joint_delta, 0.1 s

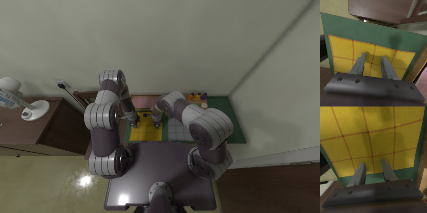R joints -36 30 70 58 0 21 127, 355 23 25, 0 0 -100, 100 -1 0, 45. L joints 2 48 28 108 9 -3 -100, 358 199 27, -1 1 -100, 100 1 -1, 45. Torso joints 788. Base. Head 0 58. Camera 12 1 850, 53 0 -85, 0 -100 0

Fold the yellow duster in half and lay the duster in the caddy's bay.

R500501500500501500499500 L500490517488511505488500 B500500500
